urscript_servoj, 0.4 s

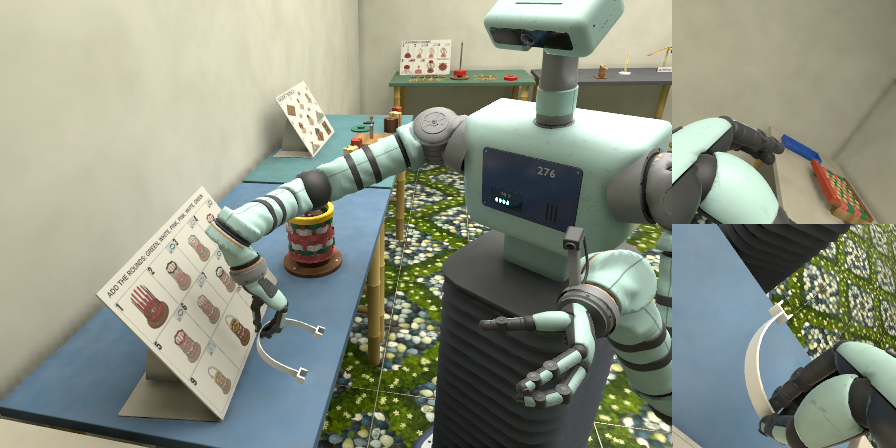R joints 63 45 -39 73 123 -118 -59, 563 -238 93, 31 -19 -93, -58 74 -35, 0, tips 13 33 104, 17 45 105, 3 44 105. L joints 22 18 -4 142 19 -86 130, 503 200 295, 80 -58 -14, -59 -81 -3, 81, tips 13 10 103, 18 -89 104, 3 -89 105. Torso joints 232. Base. Camera 856 365 641, -56 -69 -46, -76 64 -5
servoj([1.1007, 0.7889, -0.6755, 1.2770, 2.1380, -2.0660, -1.0260]) # right
rq_move(255) # right
set_thumb([0.013, 0.033, 0.104]) # right
set_index([0.017, 0.045, 0.105]) # right
set_middle([0.003, 0.044, 0.105]) # right
servoj([0.3851, 0.3088, -0.0782, 2.4819, 0.3245, -1.5071, 2.2714]) # left
rq_move(0) # left
set_thumb([0.013, 0.010, 0.103]) # left
set_index([0.018, -0.089, 0.104]) # left
set_middle([0.003, -0.089, 0.105]) # left
set_torso([0.232])
set_base([0.000, 0.000, 0.0000])

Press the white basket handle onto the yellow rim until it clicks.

servoj([1.2286, 0.8750, -0.7628, 1.5266, 2.0690, -2.1460, -0.7917]) # right
set_thumb([0.014, 0.048, 0.099]) # right
set_index([0.017, 0.033, 0.101]) # right
set_middle([0.004, 0.039, 0.102]) # right
servoj([0.3834, 0.3089, -0.0793, 2.4804, 0.3224, -1.5051, 2.2715]) # left
set_base([0.000, 0.000, -0.0006])
